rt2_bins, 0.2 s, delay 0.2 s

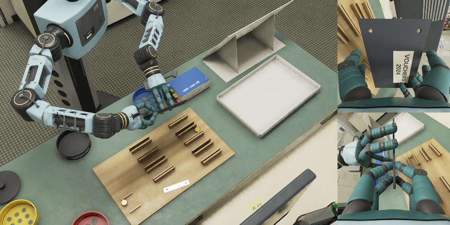R 552 -312 243, 36 78 -51, 66 -60 -45, 0, tips 19 -6 130, 19 7 131, -19 7 130, -19 -6 130. L 588 -250 220, 66 -58 -47, 24 -44 87, 112, tips 19 73 126, 19 -74 127, -19 -74 127, -19 74 126. Base. Camera 921 -962 1297, -24 53 -81, 91 41 0

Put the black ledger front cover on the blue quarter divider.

0 128 128 128 128 128 128 255 128 128 128 128 128 128 128 128 128 128 128 128 128 128 128 129 127 128 8 128 126 128 128 131 128 128 131 128 128 125 128 128 128 128
